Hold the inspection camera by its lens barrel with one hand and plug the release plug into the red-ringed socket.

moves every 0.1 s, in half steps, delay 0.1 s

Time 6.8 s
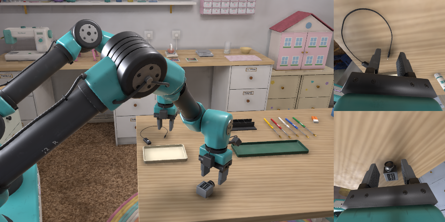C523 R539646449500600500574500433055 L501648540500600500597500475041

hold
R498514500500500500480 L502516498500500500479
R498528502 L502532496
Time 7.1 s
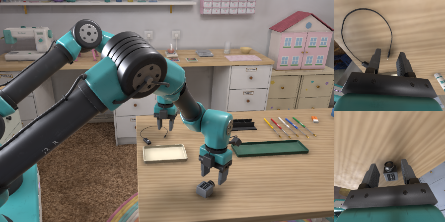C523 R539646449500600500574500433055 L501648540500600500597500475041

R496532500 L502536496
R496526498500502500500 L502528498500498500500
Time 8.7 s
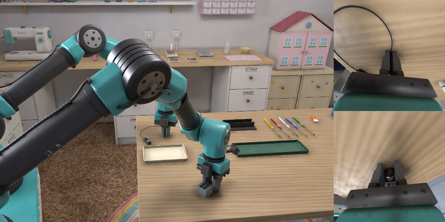C523 R538654448500600500574500432024 L501656539500600500597500476005

R491476512498504506500 L493464486502496494500
R487478519495506514500 L489456476505492486500
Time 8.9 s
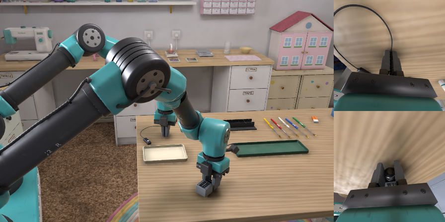C523 R538652449499600500573500432024 L501654538500600500597500476005

R479482523493510522500 L485450469509488478500
R473484529493512526500 L482448459511484474500
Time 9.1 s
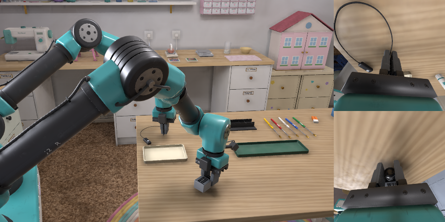C523 R536650451495600498572503430024 L499649536505600502598496479005

R468484537493512528500 L480446455511482472500
R464486544493512530500 L478448453509482472500
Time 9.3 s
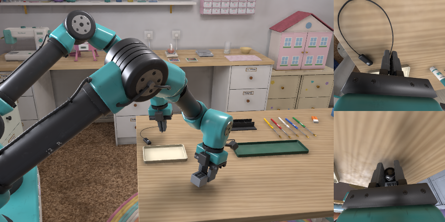C523 R533648454485599496568507427024 L498643531515599507598486484005

R462488548491512530500 L478452453509484474500
R458486552491512530500 L480458455509484476500
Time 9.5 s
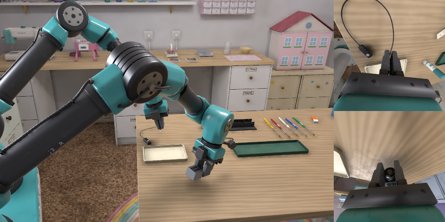C523 R529646459473596494563513424024 L495638526525596512597476490005

R456486556493512530500 L484466461509486478500
R454490558493514530500 L487470467509488480500
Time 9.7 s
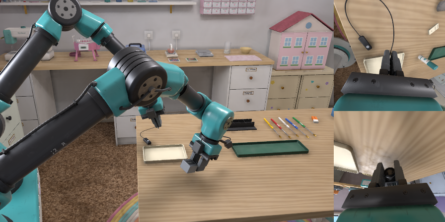C523 R524645464462592492558517420024 L493633521534593518594467495005

R451490562491514530500 L489476470507488482500
R451490566491512530500 L489478472507488484500
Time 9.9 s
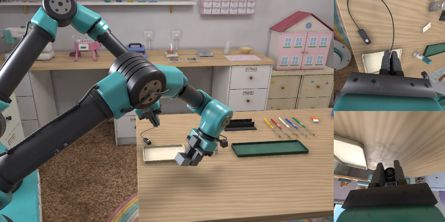C523 R519643471452587492551521417024 L492629517540589522591459497005

R451490566493512530500 L493482474507488484500
R447490568493512530500 L495484476507488482500
